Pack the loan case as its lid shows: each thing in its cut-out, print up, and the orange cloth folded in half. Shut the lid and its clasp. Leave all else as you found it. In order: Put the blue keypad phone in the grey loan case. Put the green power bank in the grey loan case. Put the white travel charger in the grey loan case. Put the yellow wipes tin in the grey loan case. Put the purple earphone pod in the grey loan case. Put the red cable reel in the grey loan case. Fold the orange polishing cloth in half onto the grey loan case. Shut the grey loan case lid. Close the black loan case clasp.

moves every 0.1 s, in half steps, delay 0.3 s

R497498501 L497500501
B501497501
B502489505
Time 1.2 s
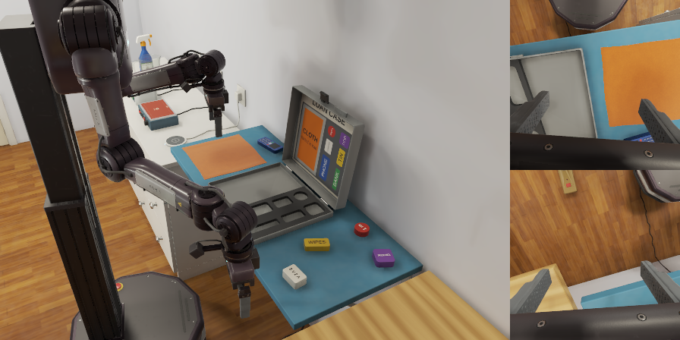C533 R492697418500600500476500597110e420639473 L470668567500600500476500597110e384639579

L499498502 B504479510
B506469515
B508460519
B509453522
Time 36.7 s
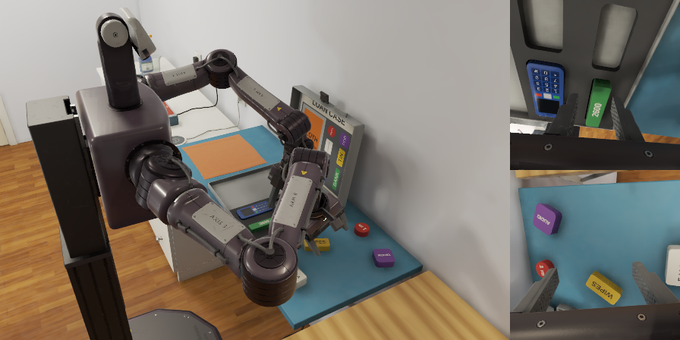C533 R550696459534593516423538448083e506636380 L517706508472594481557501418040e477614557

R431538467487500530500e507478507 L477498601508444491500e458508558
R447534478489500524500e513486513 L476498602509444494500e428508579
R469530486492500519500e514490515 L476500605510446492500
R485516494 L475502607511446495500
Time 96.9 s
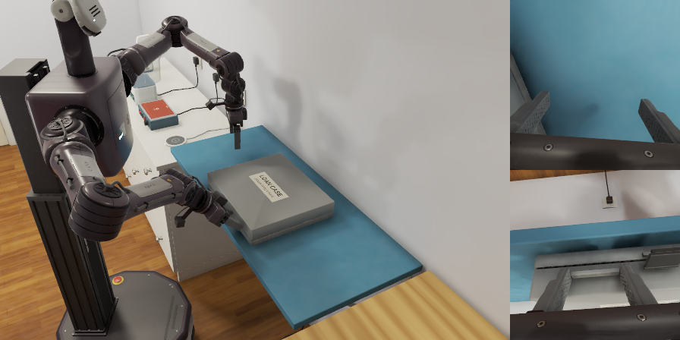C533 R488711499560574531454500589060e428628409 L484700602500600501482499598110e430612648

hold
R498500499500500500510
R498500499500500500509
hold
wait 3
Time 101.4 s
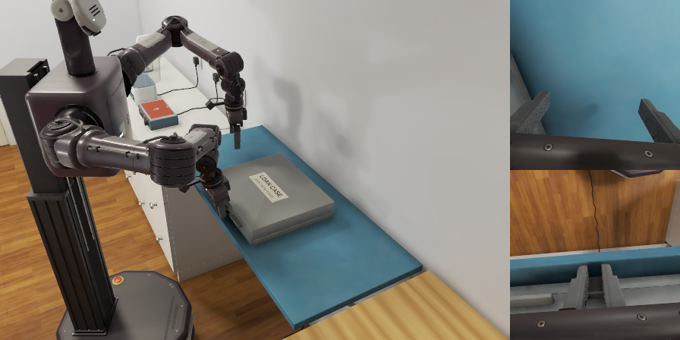C533 R476718516515599508454500589016e458622442 L484700602500600500482500598110e430612648

R482464473495500507540e488472482
R489448459496500509540
R504438452495500511540
R513434446494500513540e475440480
R516436448494500513540e472422491
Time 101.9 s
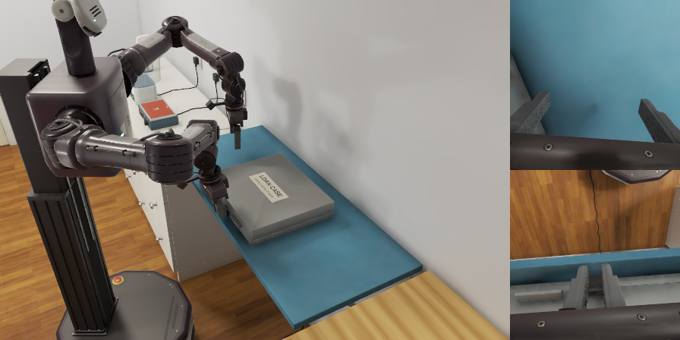C533 R474712512512599506454500589016e456619440 L484700602500600500482500598110e430612648

R516444455495500511540e476440496
R509456465494500508540e483460500
R505474479497500505538e492478504
Re499492504
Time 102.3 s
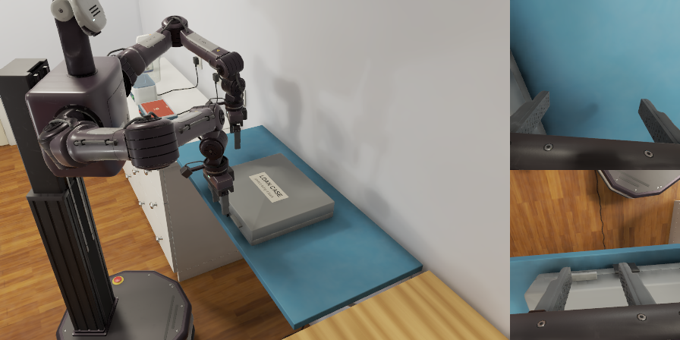C533 R477698501503600502454500589064e450606435 L484700602500600500482499598110e430612648

hold
hold
hold
hold
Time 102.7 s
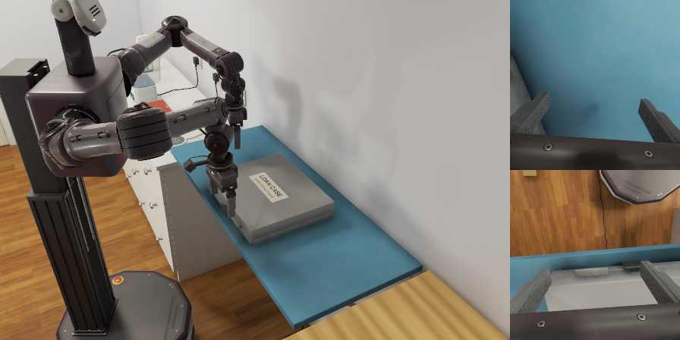C533 R479694497500600500454500589110e447600434 L484700602500600500482500598110e430612648

hold
hold
hold
hold
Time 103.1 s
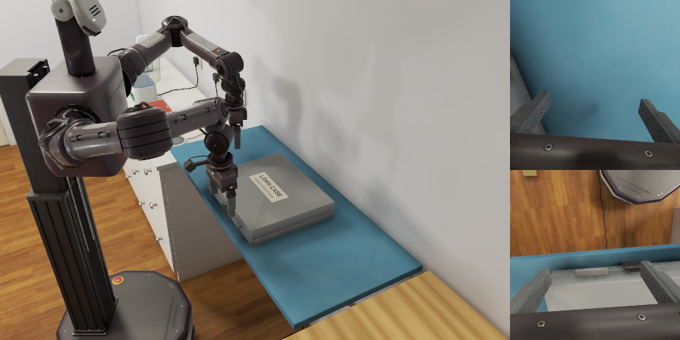C533 R479694498500600500454500589110e447600435 L484700602500600500482500598110e430612648

hold
hold
hold
hold
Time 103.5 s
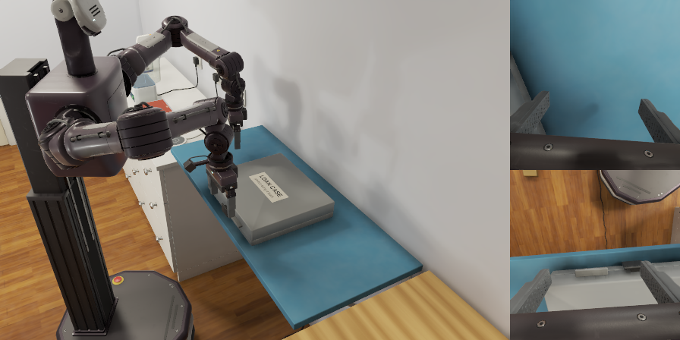C533 R479694498500600500454500589110e448600435 L484700602500600500482500598110e430612648

done
